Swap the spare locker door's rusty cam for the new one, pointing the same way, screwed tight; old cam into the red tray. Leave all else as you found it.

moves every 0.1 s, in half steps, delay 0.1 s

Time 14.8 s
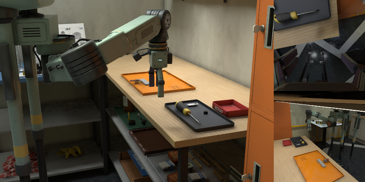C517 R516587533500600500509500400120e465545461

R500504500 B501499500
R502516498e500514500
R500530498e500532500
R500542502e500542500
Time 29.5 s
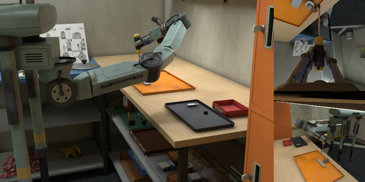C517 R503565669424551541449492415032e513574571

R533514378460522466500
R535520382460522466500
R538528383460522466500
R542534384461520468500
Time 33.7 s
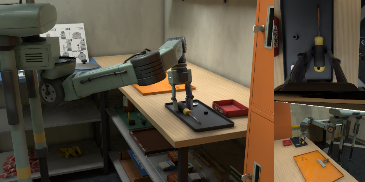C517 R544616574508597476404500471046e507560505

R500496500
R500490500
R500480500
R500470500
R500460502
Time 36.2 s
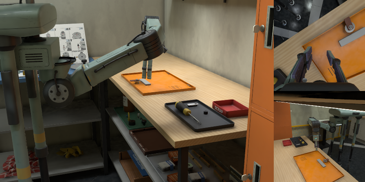C517 R509601657493600501536501593046e507551569

R463500589497570493500e465508587
R466502585497566493500e454498583
R467502579499564496500
R473506566499554496500
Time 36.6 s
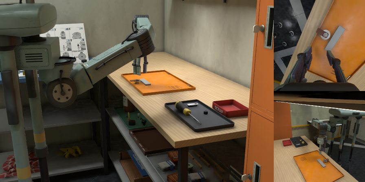C517 R501601677498600501578501563046e498552589

R480516549499540496500
R489522528498524498500
R498524512
R502522502
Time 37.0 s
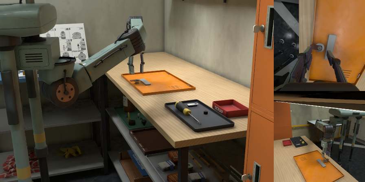C517 R497604686500600499592501540046e493554597

R500514498
hold
hold
R502500500
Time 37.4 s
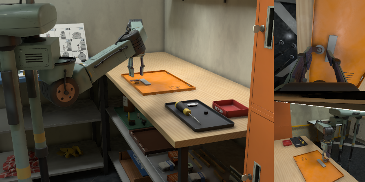C517 R497607686500600499592500540046e493555596

hold
R500500500
hold
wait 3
R500502500502512500468
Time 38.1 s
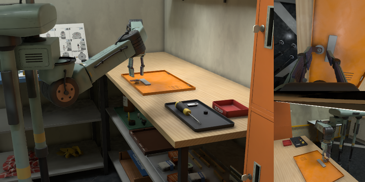C517 R497607686500600499591500540046e493555596

R500506500502522500500
R502512500500520500500
R500520500500514500500
R500520500500508500500
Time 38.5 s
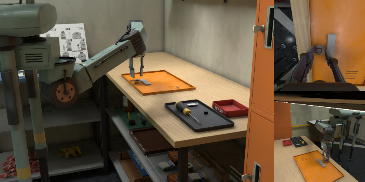C517 R497609686500600500596500528027e494555596

R500516500
R500512500
R500508500
R500504500
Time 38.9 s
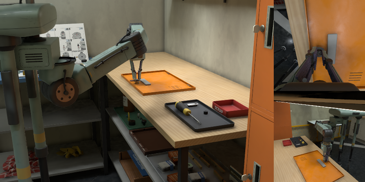C517 R497612686500600500597500526014e495556595

hold
R500502500
hold
hold
R500502500500500500493
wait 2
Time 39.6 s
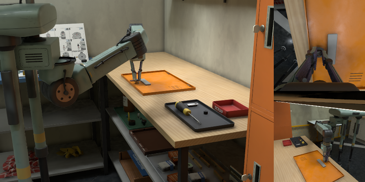C517 R497612686500600500597500526010e495557595

hold
hold
hold
R500502502500476500497
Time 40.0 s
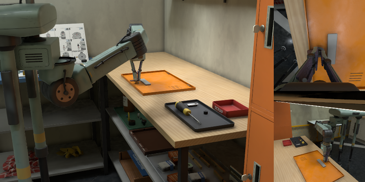C517 R497612686500600500597500526007e495557595

R500500502500430500500
R498500502500400500500
R498500502500390500500
R498500502500390500500
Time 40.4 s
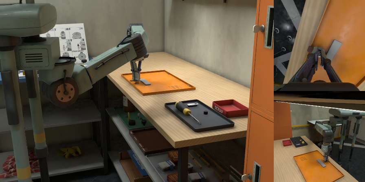C517 R497612686500600500561501579006e495559596

R498500502500388500500
R498500500502388500500
R498500500502390500500
R498500500500390500500
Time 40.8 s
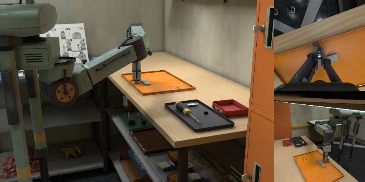C517 R497612686500600500482500598006e496561596

R500500500500390500500
R500500500500390500500
R500500500500388500500
R500500500500390502500
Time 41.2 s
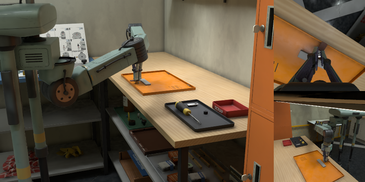C517 R496612686501600500415501552006e496562596

R500500500500390502500
R500500500500390500500
R500500500500390500500
R500500500500392502500
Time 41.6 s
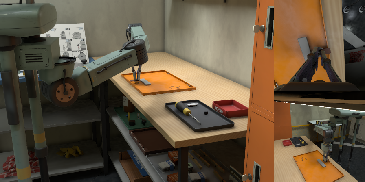C517 R496612685501600500405500470006e497564596

R502500502500392502500
R502500502500388500500
R500500502500390500500
R500500500500390500500
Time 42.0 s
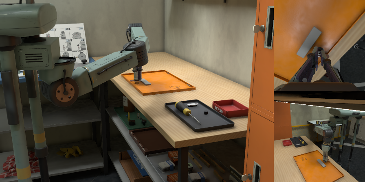C517 R497612685500600500458500409006e497566596

R500500500500390502500
R500500502500388502500
R500500502500388500500
R500500502500390500500
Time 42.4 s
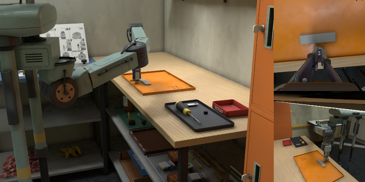C517 R497612685500600500539500408006e498567596

R500500502500390500500
R498500502500388500500
R498500502500388500500
R498500502500416500500
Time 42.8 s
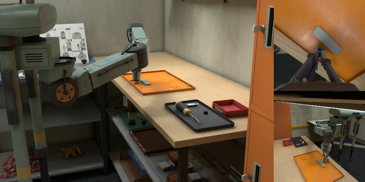C517 R497612686500600500595500468006e498568597

R498500500500460500500
R498500500500488500500
hold
hold
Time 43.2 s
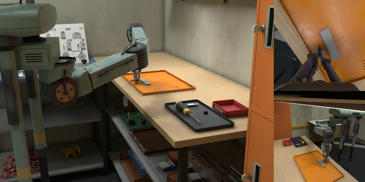C517 R497612686500600500599500486006e498568597

R498500500500502500513
hold
hold
hold
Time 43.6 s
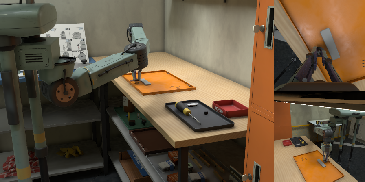C517 R497612686500600500599500486019e498568597

hold
hold
R500500500500526500500
R500500500500570500500
R500500500500598500500
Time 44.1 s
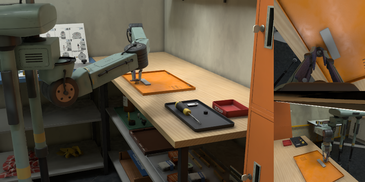C517 R497612686500600500596500471019e498568597

R500500498500608500500
R498500498500610500500
R498500500500610500500
R500500500500608500500
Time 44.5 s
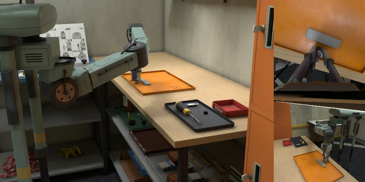C517 R497612685500600500544500410019e497566597

R500500500502610500500
R498500500502608500500
R498500500500610500500
R500500500500608500500e500502502
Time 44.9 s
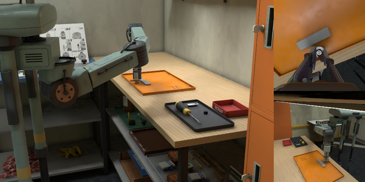C517 R496612685500600500463500407019e497565596

R500500502500610500500
R500500500500610500500
R500500500500608500500
R500500502502608500500
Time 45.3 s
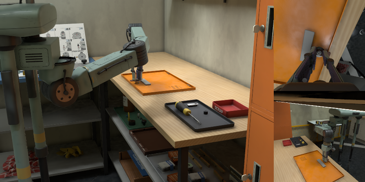C517 R496612685500600500407500464019e497565596

R500500502502610500500
R500500500500612500500
R500498500500610500500
R500500502500610500500
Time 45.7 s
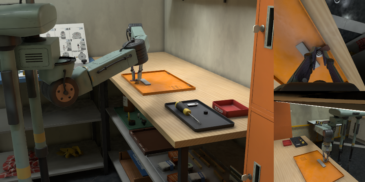C517 R497612686500600500411500546019e497563596

R500500502500608500500
R502500502500610500500
R502500500500608500500
R500500500500610500500
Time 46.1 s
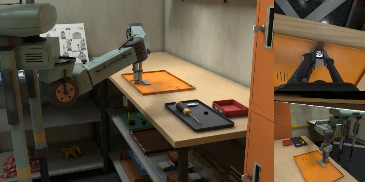C517 R497612686500600500473500596019e496561596

R500500500500610500500
R500500500500608500500
R502500500500610500500
R502500498500610500500
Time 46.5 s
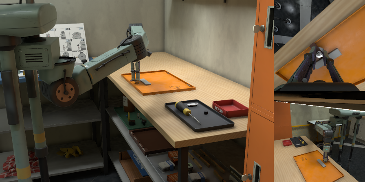C517 R497612686500600500553500585019e495559596

R502500498500610500500
R500498498500582500500
R500498500500542500500
R500500500
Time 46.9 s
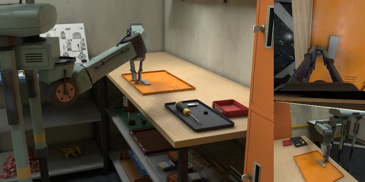C517 R497612686500600500595500532019e495557596

hold
hold
R500500500500500500488
hold
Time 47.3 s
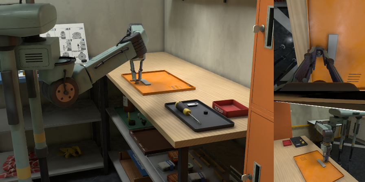C517 R497612686500600500595500530019e495557596

hold
hold
hold
R500500500500500500497
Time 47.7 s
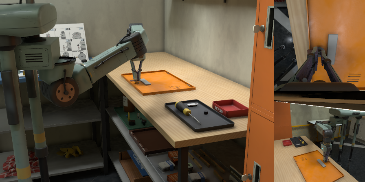C517 R497612686500600500595500530007e495557596

hold
hold
R498500502500474500500
R498500502500430500500
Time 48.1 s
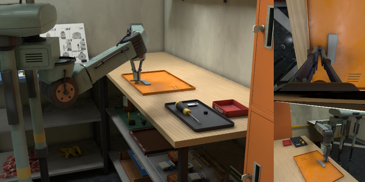C517 R497612686500600500593500537006e495557596

R498500502500400500500
R498500502500392500500
R498500502500388500500
R498500502500390500500
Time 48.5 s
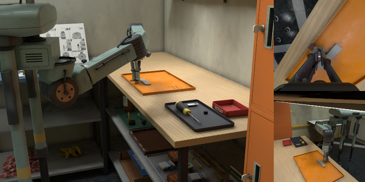C517 R497612686500600499540500592006e495559596

R496500499500388500500
R496500499502388500500
R498500500500392500500
R498500500500392500500
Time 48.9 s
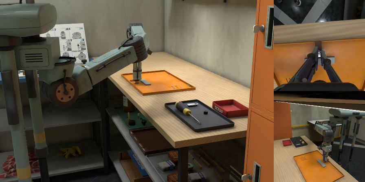C517 R497612686500600500458500591006e496561596

R498500500500392500500
R498500498500390500500
R498500498500390500500
R498500498500392502500
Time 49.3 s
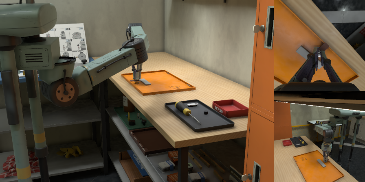C517 R496612686501600500404500529006e497563596

R500500498500392502500
R500500498500390500500
R500500498500392500500
R500500498500390500500
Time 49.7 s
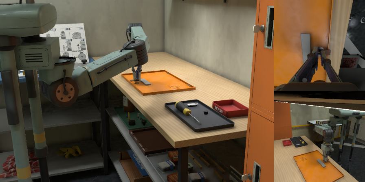C517 R496612686500600500414500449006e497565596

R500500500500392500500
R502500500500390500500
R502500500498392500500
R502500500498392500500
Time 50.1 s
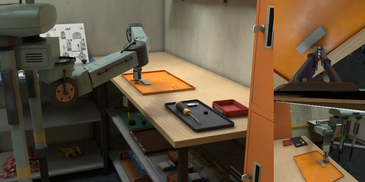C517 R497612685500600500479500402006e497566596

R502500500500390500500
R502500502500390500500
R502500502500390500500
R500500502500390500500
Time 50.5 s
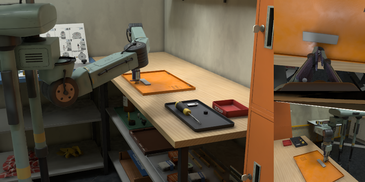C517 R497612685500600500559500419006e498567596

R500500502500392500500
R500500502500392500500
R500500502500414500500
R500500502500458500500
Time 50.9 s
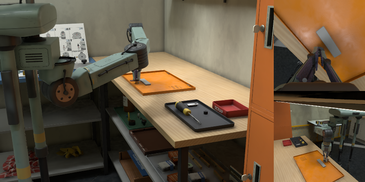C517 R497612686500600500598500481006e498568597

R498500502500490500500
hold
hold
R498500502500502500512
hold
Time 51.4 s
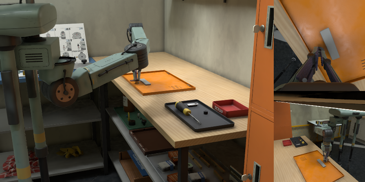C517 R497612686500600500599500486006e498568597

hold
hold
hold
hold
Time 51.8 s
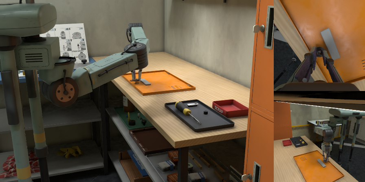C517 R497612686500600500599500486018e498568597

R500500498500524500500
R500500498500568500500
R500500500500598500500
R500500500500608500500
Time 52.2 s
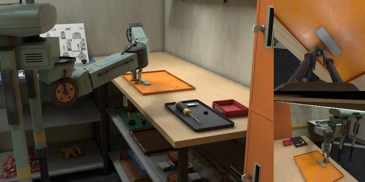C517 R497612686500600500583500445018e498567597

R500500500500610500500
R500500498500612500500
R498500500500608500500
R498500500502610500500
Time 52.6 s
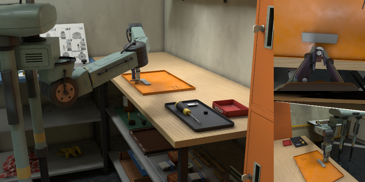C517 R497612685500600500515499401018e497566597

R498500500502610500500e502502498
R500500500500608500500
R500500500500610502500
R498500500500612500500
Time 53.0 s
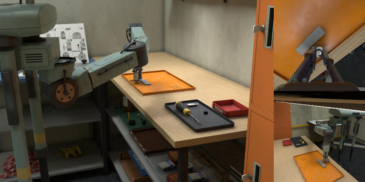C517 R496612686500600500437500422018e497565596

R500500500500610500500
R500500502500610500500
R500500502500610500500
R500500502500608500500
